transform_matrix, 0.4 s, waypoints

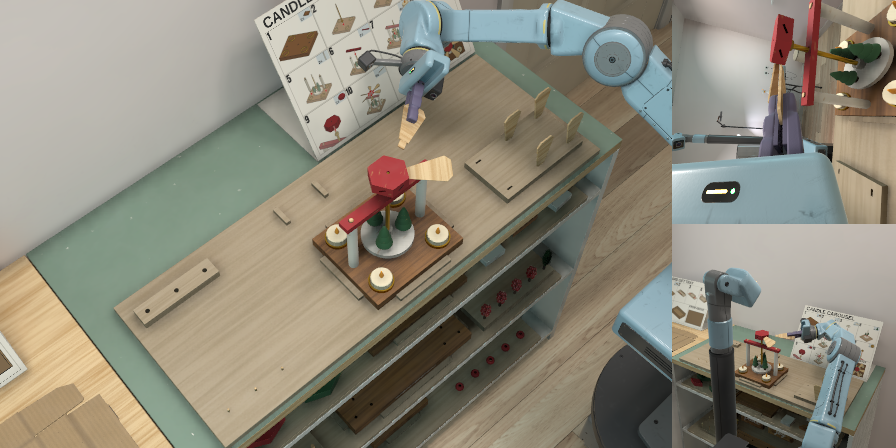R 587 347 223, -61 78 -11, 43 22 -88, 2. Base. Camera -96 1037 1400, 43 -33 -84, -66 -75 -5
matrix: 0.665 0.429 -0.611 0.587 0.582 0.215 0.784 0.347 0.468 -0.877 -0.106 0.223; gripper: 0.002
base: 0.000 0.000 0.000

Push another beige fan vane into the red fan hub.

matrix: 0.668 0.417 -0.617 0.577 0.587 0.214 0.781 0.370 0.457 -0.883 -0.102 0.222; gripper: 0.000
